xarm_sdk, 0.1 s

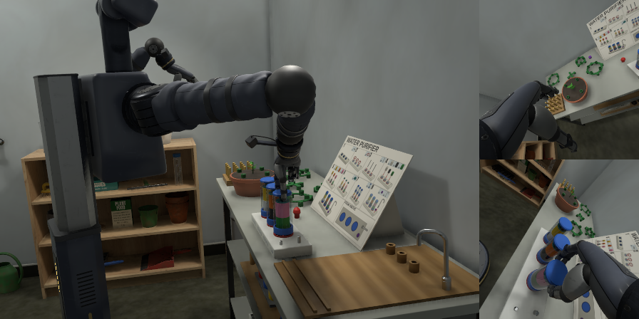R 435 -189 161, 0 0 -100, 51 86 0, 49, tips 14 15 124, 24 78 125, 6 78 125, -10 42 56, -22 42 51. L 403 378 427, 0 0 -100, -98 18 0, 96, tips 15 12 123, 21 -106 124, 4 -106 125, -13 -107 122, -28 -104 102. Base. Camera -261 -1140 502, 50 85 -20, 86 -51 -5
right.set_servo_cartesian([434.6, -189.1, 160.5, -179.8, -0.1, 149.4])
right.set_gripper_position(432)
right.move_thumb(14.3, 14.6, 124.2)
right.move_index(23.7, 78.3, 125.3)
right.move_middle(6.0, 78.5, 125.0)
right.move_ring(-10.0, 42.1, 56.2)
right.move_little(-21.8, 42.0, 51.1)
left.set_servo_cartesian([403.0, 378.3, 426.6, -180.0, 0.2, -100.2])
left.set_gripper_position(850)
left.move_thumb(15.1, 12.0, 123.1)
left.move_index(21.1, -105.7, 124.2)
left.move_middle(4.0, -106.2, 125.3)
left.move_ring(-12.5, -106.9, 121.5)
left.move_little(-28.1, -104.4, 102.2)
base.move(0.0, 0.0, 0.0)

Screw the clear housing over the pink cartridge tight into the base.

right.set_servo_cartesian([434.7, -189.1, 159.4, -179.8, -0.1, 133.9])
right.set_gripper_position(299)
right.move_thumb(15.9, 32.7, 121.3)
right.move_index(23.1, 69.0, 124.3)
right.move_middle(5.6, 69.1, 123.1)
right.move_ring(-10.4, 41.7, 56.7)
right.move_little(-21.2, 41.3, 51.5)
left.set_servo_cartesian([403.4, 378.4, 426.8, -180.0, 0.2, -100.2])
